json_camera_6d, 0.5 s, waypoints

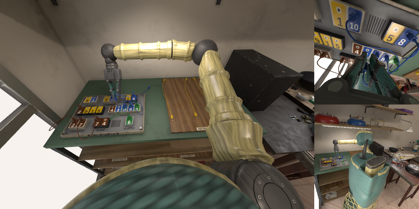R -241 -55 622, 4 96 28, 100 -6 5, 11. Base. Head -22 46. Camera 528, 0 -69 -72
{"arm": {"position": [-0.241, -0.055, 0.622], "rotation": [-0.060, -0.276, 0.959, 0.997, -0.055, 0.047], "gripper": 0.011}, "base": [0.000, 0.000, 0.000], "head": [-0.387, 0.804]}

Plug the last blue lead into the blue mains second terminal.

{"arm": {"position": [-0.243, -0.054, 0.623], "rotation": [-0.061, -0.278, 0.959, 0.997, -0.053, 0.048], "gripper": 0.000}, "base": [0.000, 0.000, 0.000], "head": [-0.385, 0.804]}
